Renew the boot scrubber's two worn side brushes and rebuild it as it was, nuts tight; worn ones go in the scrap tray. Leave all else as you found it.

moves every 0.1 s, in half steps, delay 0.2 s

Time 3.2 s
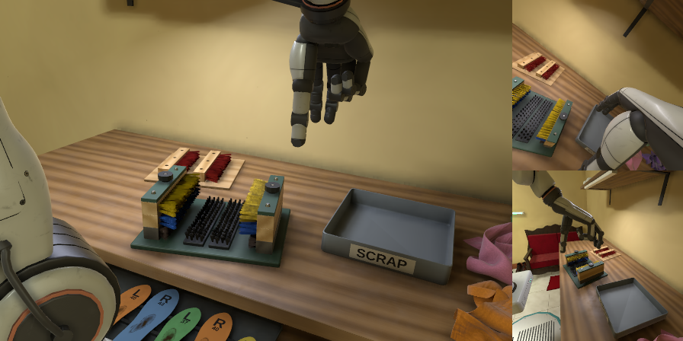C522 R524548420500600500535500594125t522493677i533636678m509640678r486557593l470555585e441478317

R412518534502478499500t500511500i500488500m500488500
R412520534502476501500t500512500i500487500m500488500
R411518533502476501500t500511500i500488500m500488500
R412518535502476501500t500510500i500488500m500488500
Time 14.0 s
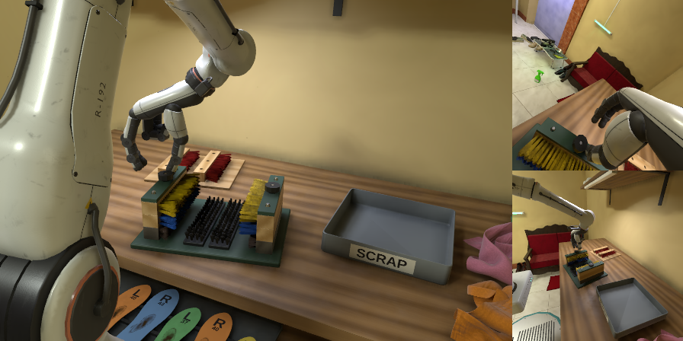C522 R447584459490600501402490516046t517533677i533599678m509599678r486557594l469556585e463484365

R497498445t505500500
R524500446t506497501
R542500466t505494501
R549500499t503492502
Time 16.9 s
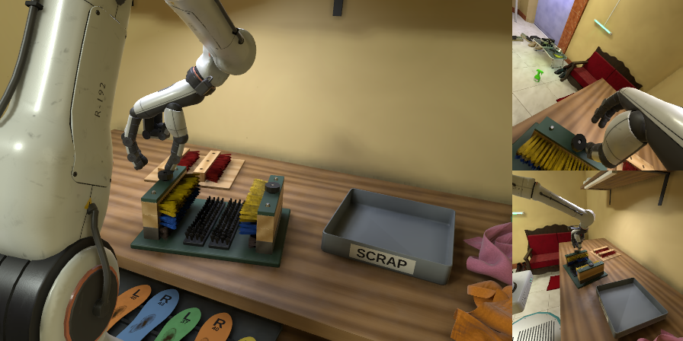C522 R450584460490599502402490516044t521534677i533599678m509599678r486557594l469556585e464485366

hold
hold
R477498485
R457498472
R463498456t502502500
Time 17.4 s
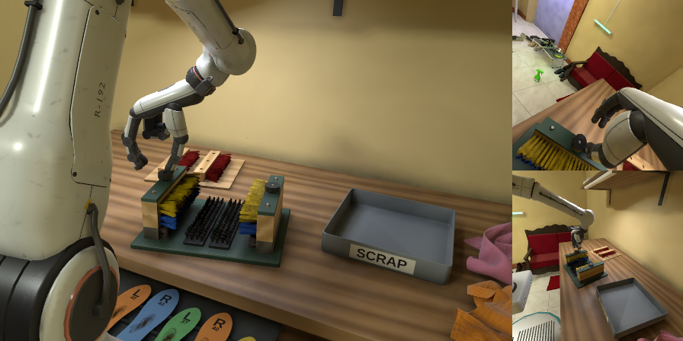C522 R450584460490599502402490516045t521533677i533599678m509599678r486557594l469556585e464485366

R485498444t506502500
R515500442t507498501
R537500455t506496501
R546500487t504494501
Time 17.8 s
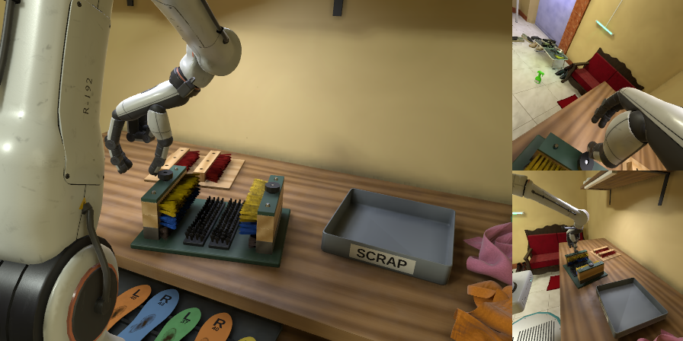C522 R443584451490600502402490516041t520538676i533599678m509599678r486557594l469556585e461481356

R545498519t499498500
R529500538
R511500541498500501500t496500500
R490498546t493502500
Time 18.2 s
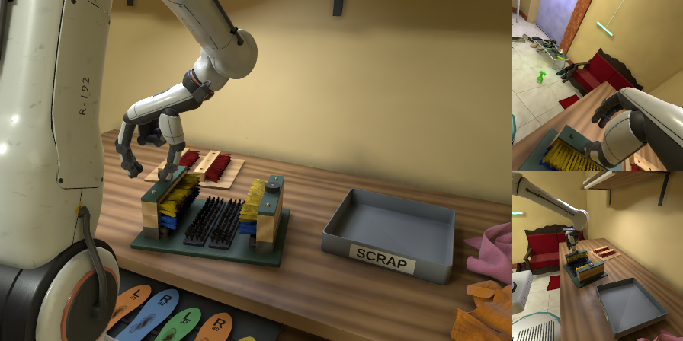C522 R452584450490599502402489516045t526533677i533599678m509599678r486557594l469556585e464482359

R471498545t493506499
R455498517t495510498
R450498483t499510498
R465496456t501506499
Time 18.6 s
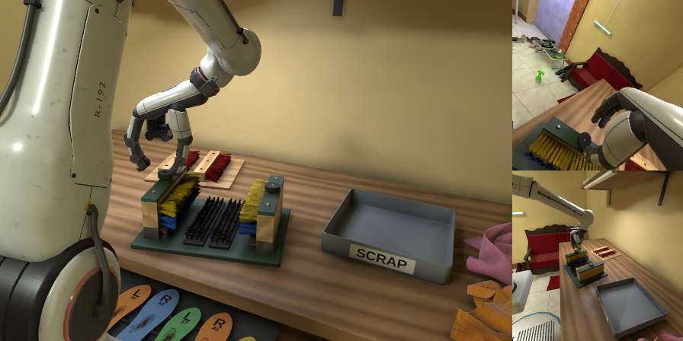C522 R449584459490599501402490516049t518530677i533599678m509599678r486557594l469556585e463485366

R485496446t504504500
R512500445t506500501
R535500455t504497501
R546498485t503495501
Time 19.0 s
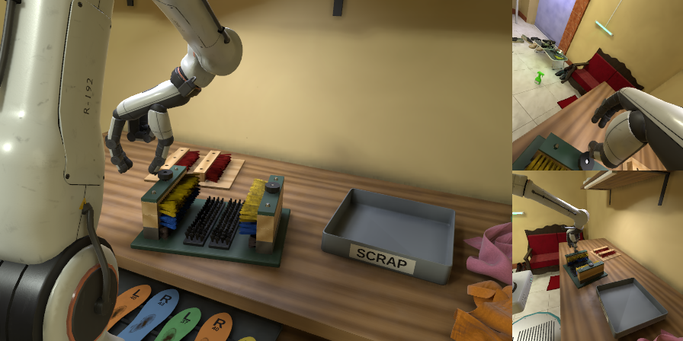C522 R443583451490599502402490516040t519539676i533599678m509599678r486557594l469556585e461481357

R544498517t501495501
R528500536
R512500544t496497500
R490500548t492499500
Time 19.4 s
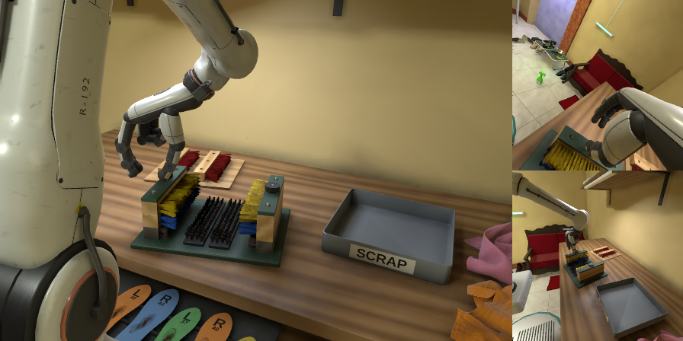C522 R451583449489599502402489516042t525536676i533599678m509599678r486557594l469556585e463481357

R471500545t491505499
R455498517t494509499
R450496485t498509499
R464496458t501506499
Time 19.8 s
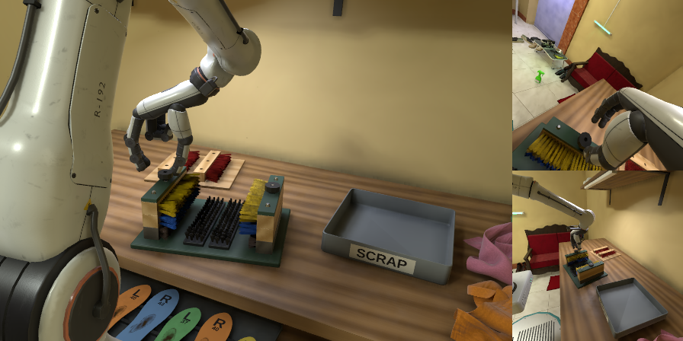C522 R449584459490599501402490516049t518529677i533599678m509599678r486557594l469556585e463485365

R485498444t505504499
R513498442t507501500
R535500455t507497501
R544500488t504495501
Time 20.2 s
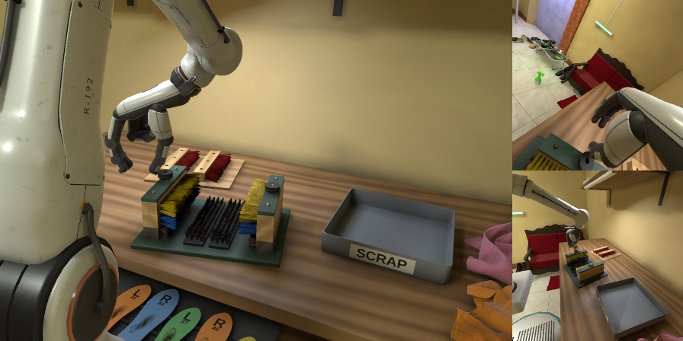C522 R443583451490599502402490516039t518540675i533599678m509599678r486557594l469556585e461481357

R544498517t501495501
R528500536
R512500544t495496501
R490500548t492500500
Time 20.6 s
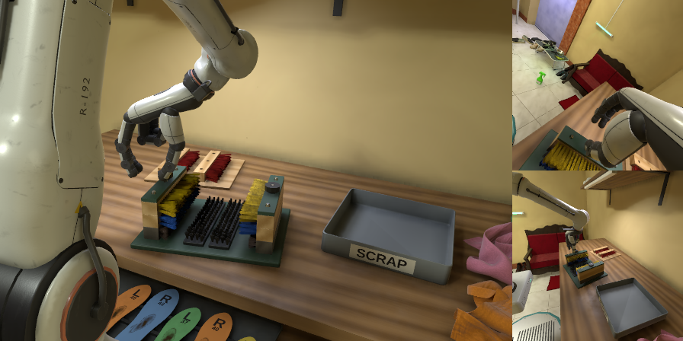C522 R451583449489599502402489516042t526537676i533599678m509599678r486557594l469556585e463481357

R470498543t491505499
R454498515t494508499
R452498482t499507499
R466496458t501504500
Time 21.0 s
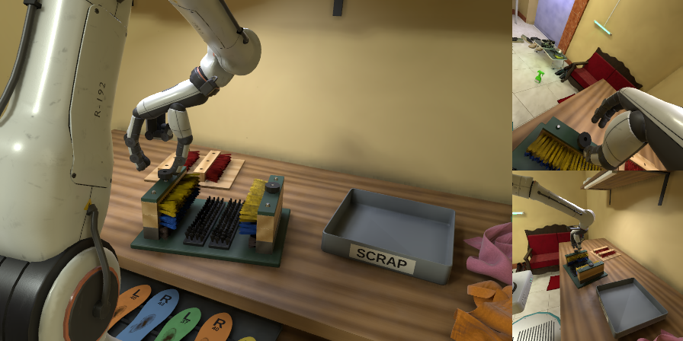C522 R449583459489599501402489516047t518531677i533599678m509599678r486557594l469556585e463484365

R485496446t504502500
R514498446t505498501
R536500457t504497501
R544500486t502495501
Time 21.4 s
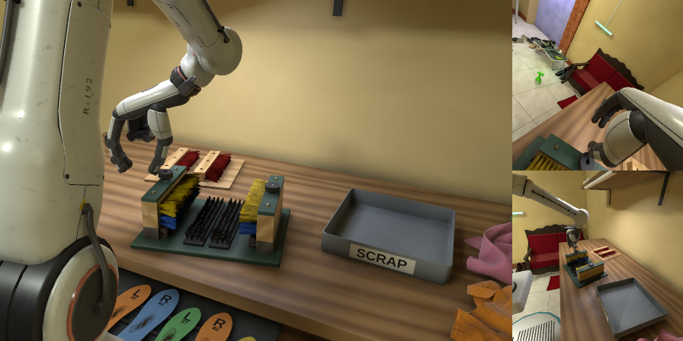C522 R443583451490599502402490516040t519538676i533599678m509599678r486557594l469556585e461481357

R544498517t501496500
R530500535
R510500543t497499500
R488500547t496502500
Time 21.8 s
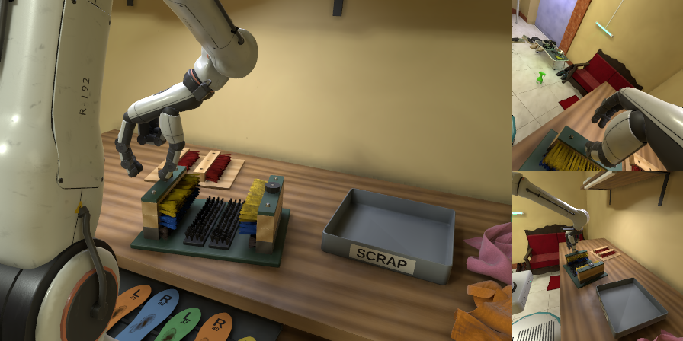C522 R452583450489599502402489516046t525533677i533599678m509599678r486557594l469556585e464482359

R472498543t496506499
R465498522t499507499
R466498503t501506499
R477498500t501503500
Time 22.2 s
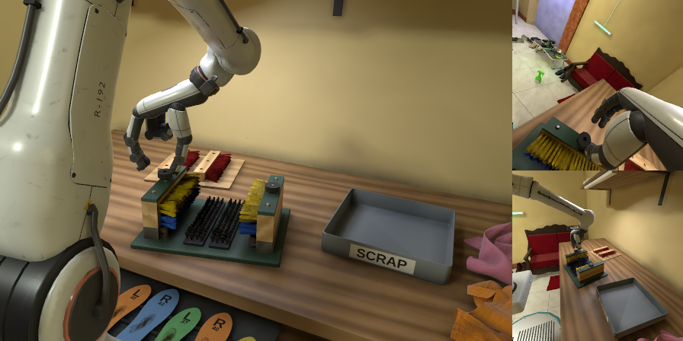C522 R450583460490599501402490516047t519532677i533599678m509599678r486557594l469556585e464485366

R495498505502504499500t501500500
R529498509502528501500t501498500
R557496503502552501500
R559496482501562502500
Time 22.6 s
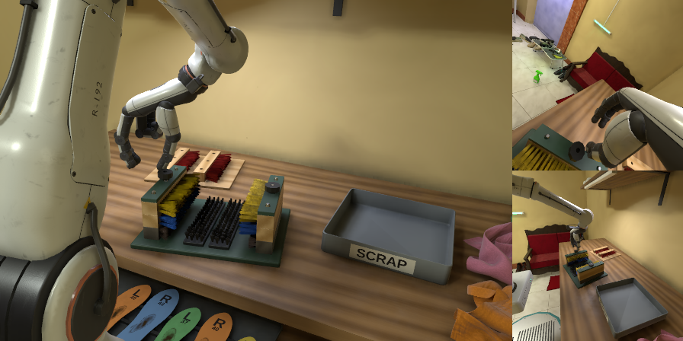C522 R446583461490600502403490520043t520535676i533599678m509599678r486557594l469556585e463484364

R546498463500564500500
R520502451498564492500
R497504453492560488500
R490502470495538491500
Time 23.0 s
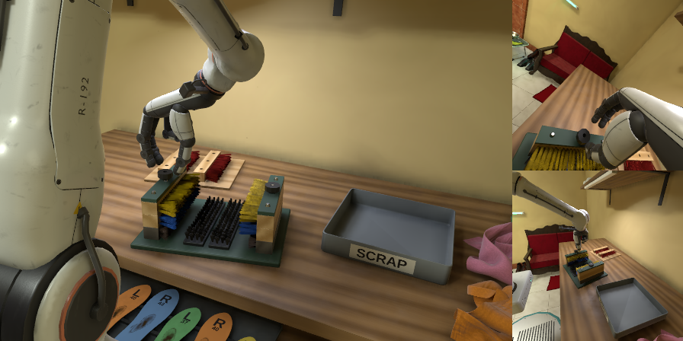C522 R458584457491600505422490562045t521534676i533599678m509599678r486557594l469556585e460478346

hold
hold
hold
Rt501502500i500497500m500497500
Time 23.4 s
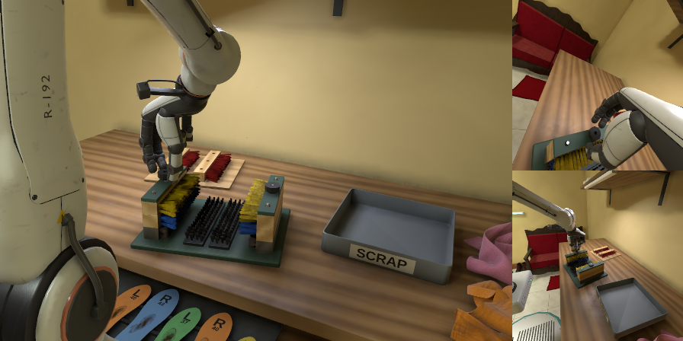C522 R456584452497600503438496578045t521533676i533599678m509599678r486557594l469556585e456477338

Rt501504500i500495500m500495500
Ri500495500m500495500
Rt500504500i500495500m500495500
Ri500495500m500495500
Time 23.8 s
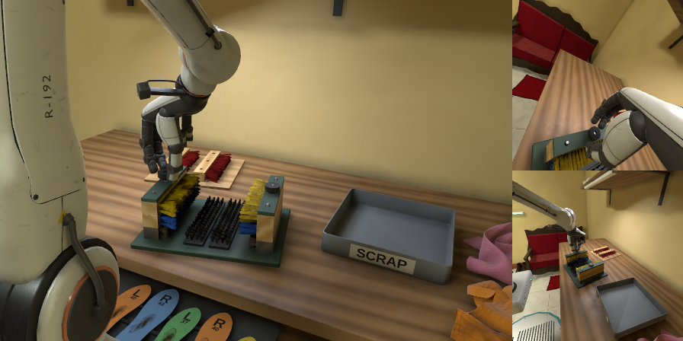C522 R456584452497600503437496578039t521536676i533596678m509596678r486557594l469556585e457477338

Rt500503500i500495500m500495500
Rt500503500i500495500m500495500
Rt500503500i500495500m500495500
Rt500504501i500499500m500499500
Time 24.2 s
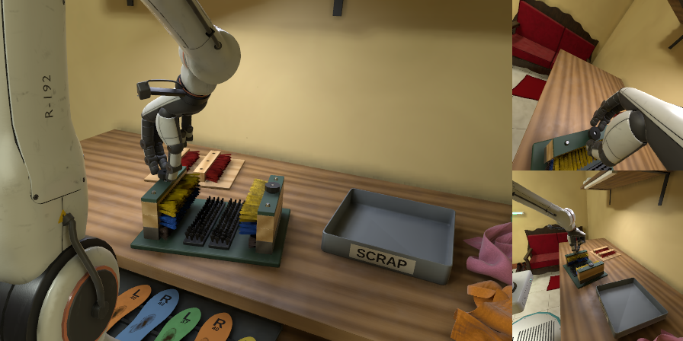C522 R456584452497600503437496578028t522540676i533589678m509589678r486557594l469556585e457477338

Rt500504500m500501499
Rt500502499i500497499m500497499
Rt500507498i499493498m500493498r500500497l501500497
Rt501512496i499490497m500490497r500500496l501501496
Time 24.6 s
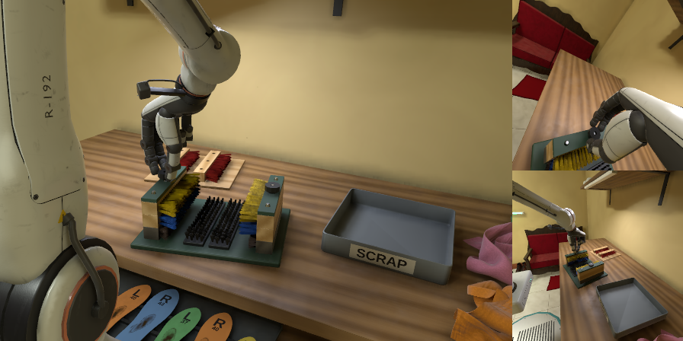C522 R456584452497600503437496578026t522542677i534589678m509589678r486557594l469556585e457477338

Rt501513497r500500496
R501500498500494500500t501513496r500500496l501501496
R501500498499462498500r499500496
R504500499499428498500r499500496l500501497
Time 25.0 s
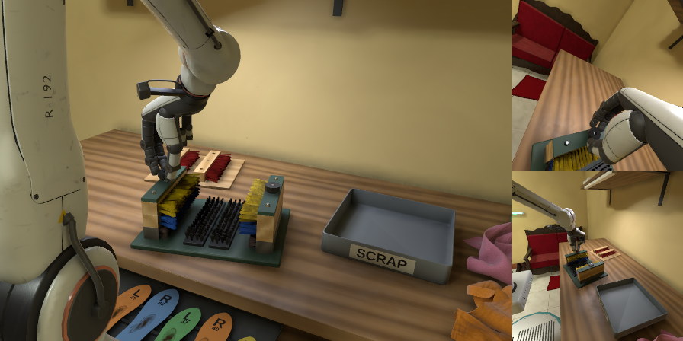C522 R456584452497600503436496577023t522543676i534587678m509587678r486557589l470557581e457477338

R504500501498410501500r500501496l500501497
R502498501496408501500
R502496499496440501500r500501496l500501497
R502494499
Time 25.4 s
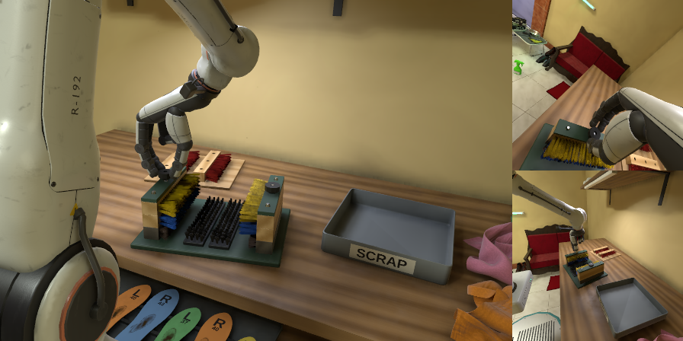C522 R457584452497600502403496526023t521543676i534587678m509587678r486558584l470558576e463481356

R501494498r499501497l500501497
hold
R501498498500500500500t502513497r500502498
hold
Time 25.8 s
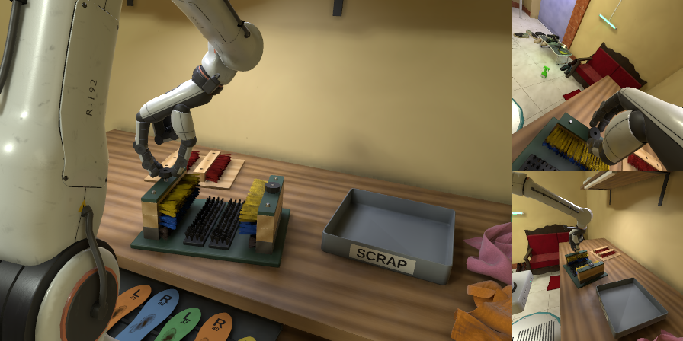C522 R457584452496600500401496516023t522543676i534586678m509587678r486559581l469559573e464482360

R501496498
R499482498r499502499l500500499
R494466502
R471466516
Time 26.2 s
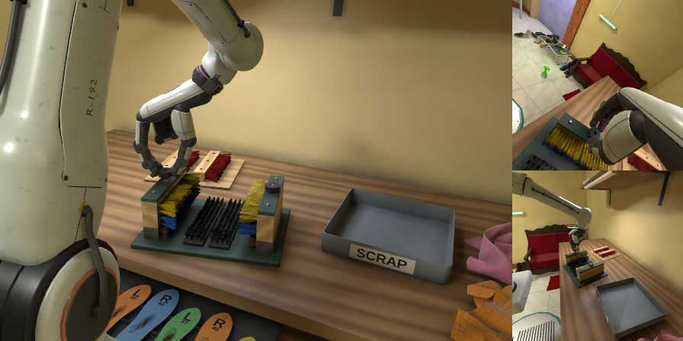C522 R457582452496600501401496516023t522543676i534586678m509587678r486560579l469559573e464482359

R443476532
R423488546
R417496552
R413498553
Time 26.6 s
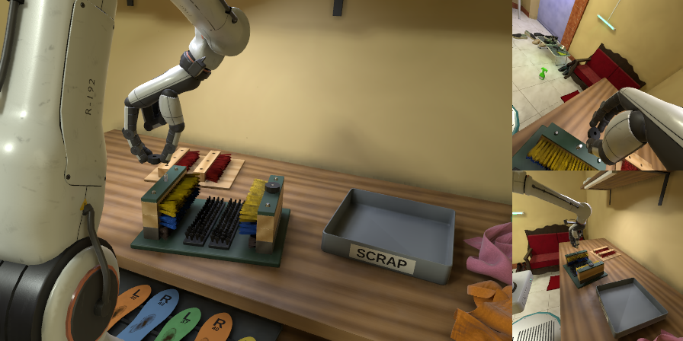C522 R446577459497600500401497516023t523542676i534586678m509586678r485561579l468559572e461483362

R411498553
R411498553
R413500553
R414510550
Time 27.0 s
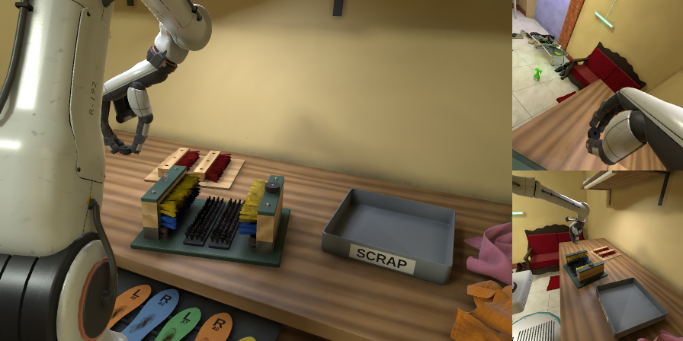C522 R429577470497600499401497516023t523542676i534586678m509586678r485561579l468559572e458486369

R422526548
R445554534
R470582519
R487596506
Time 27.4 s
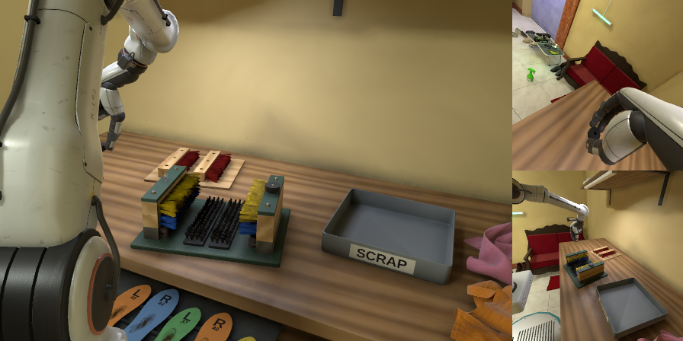C522 R410584482498600499401498516023t523542676i534586678m509586678r485561579l468559572e451494382

R498600501
R503588497
R503570497
R503548497t500514496m499494497
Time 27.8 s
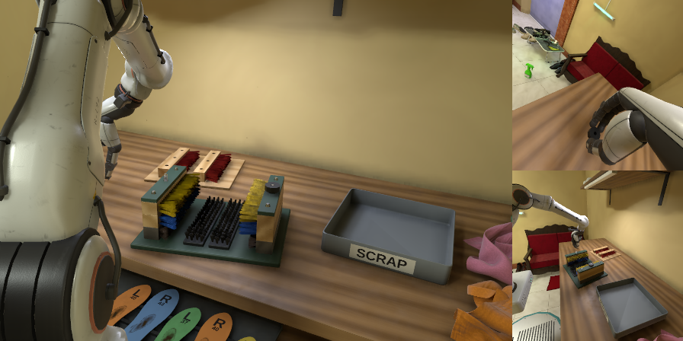C522 R408604483497600500401497516023t523542676i534586678m509586678r485561579l468559572e450499388

R502528499
R501512498
hold
hold
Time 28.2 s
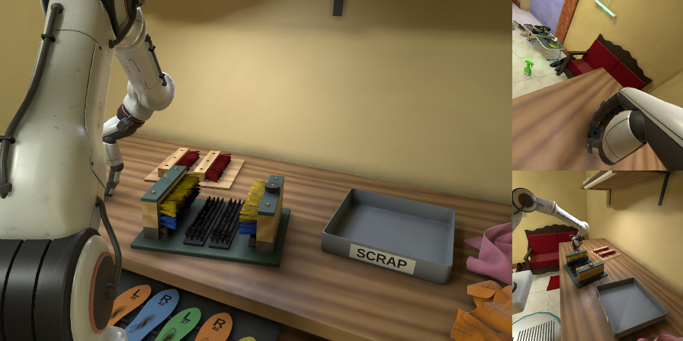C522 R408612483496600500401496516023t522543676i534586678m508586677r485561579l468559572e450501391

Rt500511498i499495499m500495499
R501498498t500504499i500498499m500498499
Rt500499500i500501500m500501500
Rt500499500i500501500
Rt500499500i500502500m500502500
R501496498t500498500i500502500m500502500
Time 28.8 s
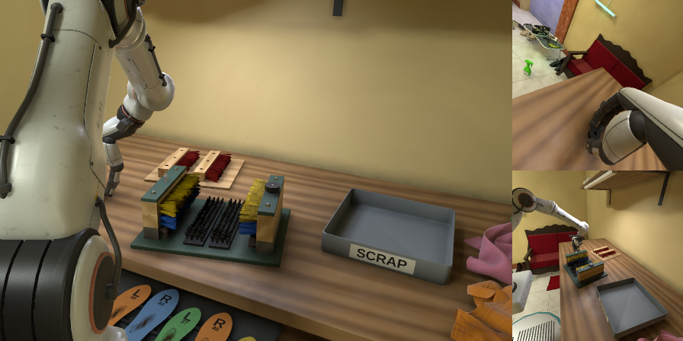C522 R408612483497600501401497516025t522541676i534587678m508587678r485561579l468559572e450501390

R501476498t500495500i500507500m500507500r500499501l500499501
R501452498t500489500i500512500m500513500r500498506l501498505
R501426498t500485500i500516500m500517500r500498505l501498504
R501408498t500483500i500518500m500518500r500498509l501498508
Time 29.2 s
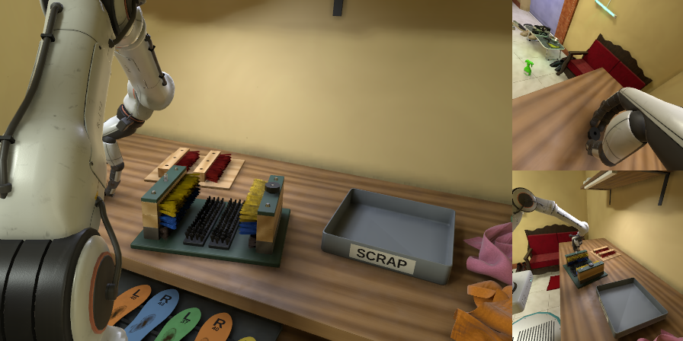C522 R408609483497600501401496516034t522537676i534592678m509592678r486560580l468559573e450499389

R501398498t500482500i499518500m500517500r500499506l501499505
R503396495i499513500m500513500r500500505l501500504
R517400487502500499500t500494500r500500503l501500502
R535414476504500499500r500500503l501500502
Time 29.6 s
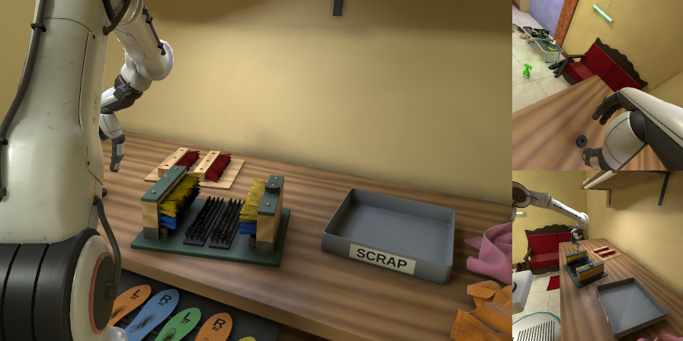C522 R409592483497600501401496516072t522519676i534612678m509612678r486558589l469556580e450495384

R560446461506500498500l500500502
R579478449509500495500r500499502l500500502
R588496443511500495500l501499502
R591500440511500495500r500499501l501499501
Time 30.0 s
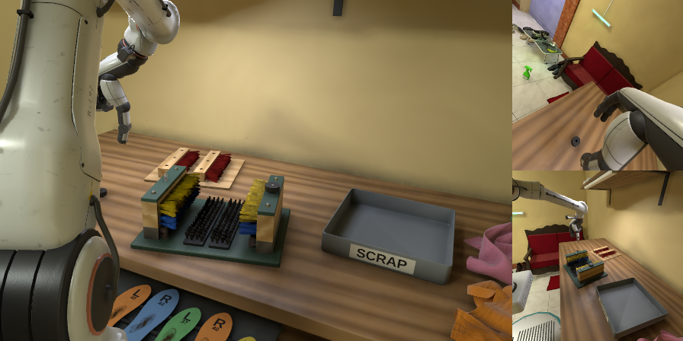C522 R418574477498600506401497516085t521513676i533619678m509620678r486558592l469556583e454486370

R588500443509500495500
R588500443509500495500
R590500442511500495500
R588504443509500495500
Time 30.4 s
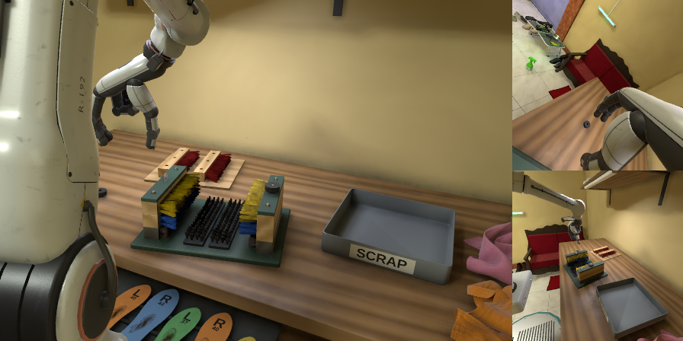C522 R435574467500599514401498516085t521513676i533619678m509620678r486557594l470555585e457481358

R585520446509500493500
R574542453507500494500
R547572468503500495500
R522590488
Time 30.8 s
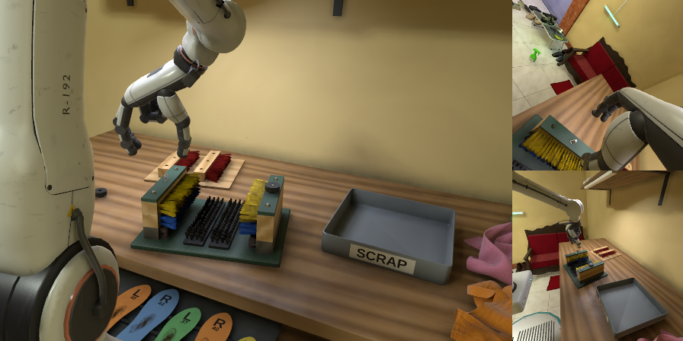C522 R456576454503597525401499516085t521513676i533619678m509620678r486557594l470555584e459478345

R505590496499500498500
R501574498
R501550496
R501532498
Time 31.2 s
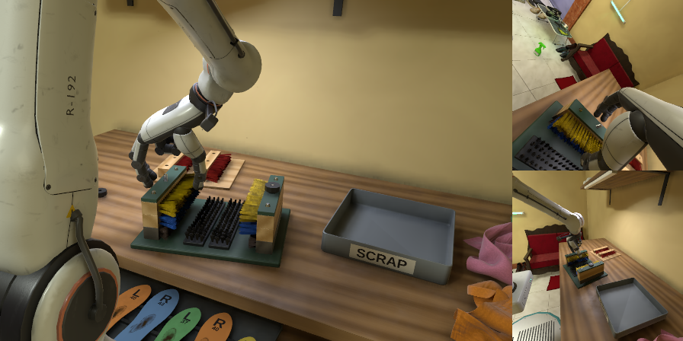C522 R461594451504597525401499516085t521513676i533619678m509620678r486557594l470555584e462479351

R501516498
hold
hold
hold
